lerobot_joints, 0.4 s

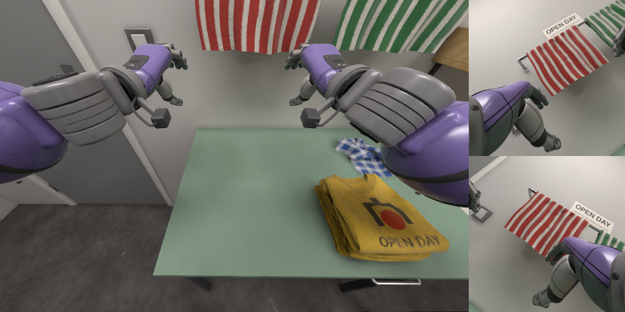R joints 85 52 -43 135 12 -69 59, 569 -138 1111, 75 12 -65, 64 11 76, 69, tips 15 5 125, 21 88 125, 4 88 125, -12 89 122. L joints 112 60 -74 135 10 -64 79, 570 129 1110, 75 -15 -64, -63 12 -77, 69, tips 15 -5 125, 21 -89 125, 4 -89 125, -13 -89 121. Torso joints 368. Base. Head 0 45. Camera 186 0 1250, 71 0 -71, 0 -100 0
{"right_j1.pos": 85.3, "right_j2.pos": 52.0, "right_j3.pos": -42.6, "right_j4.pos": 135.5, "right_j5.pos": 12.3, "right_j6.pos": -69.2, "right_j7.pos": 59.2, "right_grip.pos": 72, "right_thumb_x.pos": 14.8, "right_thumb_y.pos": 4.7, "right_thumb_z.pos": 124.5, "right_index_x.pos": 21.0, "right_index_y.pos": 88.3, "right_index_z.pos": 125.2, "right_middle_x.pos": 4.0, "right_middle_y.pos": 88.5, "right_middle_z.pos": 125.3, "right_ring_x.pos": -12.3, "right_ring_y.pos": 88.9, "right_ring_z.pos": 121.6, "left_j1.pos": 111.7, "left_j2.pos": 60.2, "left_j3.pos": -73.9, "left_j4.pos": 134.8, "left_j5.pos": 10.4, "left_j6.pos": -64.3, "left_j7.pos": 78.8, "left_grip.pos": 72, "left_thumb_x.pos": 14.8, "left_thumb_y.pos": -5.0, "left_thumb_z.pos": 124.6, "left_index_x.pos": 21.0, "left_index_y.pos": -88.6, "left_index_z.pos": 125.1, "left_middle_x.pos": 4.1, "left_middle_y.pos": -88.7, "left_middle_z.pos": 124.9, "left_ring_x.pos": -12.9, "left_ring_y.pos": -89.3, "left_ring_z.pos": 121.3, "t1.pos": 367.9, "forward.pos": 0.0, "left.pos": 0.0, "turn_left.pos": 0.0, "pan.pos": -0.1, "tilt.pos": 44.9}

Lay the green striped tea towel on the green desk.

{"right_j1.pos": 85.1, "right_j2.pos": 52.2, "right_j3.pos": -42.5, "right_j4.pos": 135.5, "right_j5.pos": 12.4, "right_j6.pos": -68.8, "right_j7.pos": 59.2, "right_grip.pos": 72, "right_thumb_x.pos": 14.8, "right_thumb_y.pos": 4.8, "right_thumb_z.pos": 124.5, "right_index_x.pos": 21.0, "right_index_y.pos": 88.4, "right_index_z.pos": 125.1, "right_middle_x.pos": 4.0, "right_middle_y.pos": 88.7, "right_middle_z.pos": 125.3, "right_ring_x.pos": -12.3, "right_ring_y.pos": 89.1, "right_ring_z.pos": 121.6, "left_j1.pos": 111.8, "left_j2.pos": 60.0, "left_j3.pos": -73.9, "left_j4.pos": 134.8, "left_j5.pos": 10.4, "left_j6.pos": -64.5, "left_j7.pos": 78.7, "left_grip.pos": 72, "left_thumb_x.pos": 14.8, "left_thumb_y.pos": -4.8, "left_thumb_z.pos": 124.6, "left_index_x.pos": 20.9, "left_index_y.pos": -88.7, "left_index_z.pos": 125.1, "left_middle_x.pos": 4.1, "left_middle_y.pos": -88.8, "left_middle_z.pos": 124.9, "left_ring_x.pos": -12.8, "left_ring_y.pos": -89.5, "left_ring_z.pos": 121.3, "t1.pos": 367.9, "forward.pos": 0.1, "left.pos": -9.1, "turn_left.pos": 0.0, "pan.pos": -0.1, "tilt.pos": 44.9}
